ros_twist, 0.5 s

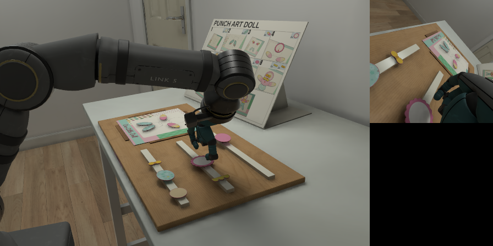R 483 95 818, 1 1 -100, -20 98 0, 29, tips 13 11 91, 13 68 92, 5 37 62. Camera 334 -497 1129, 18 92 -36, 97 -22 -7

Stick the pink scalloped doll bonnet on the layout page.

twist: {linear: {x: -0.001, y: 0.000, z: -0.032}, angular: {x: -0.01, y: 0.00, z: -0.01}}
gripper: {position: 0.038}
thumb: {thumb_x: -0.001, thumb_y: -0.003, thumb_z: 0.004}
index: {index_x: 0.000, index_y: 0.004, index_z: 0.004}
middle: {middle_x: 0.000, middle_y: 0.000, middle_z: 0.000}
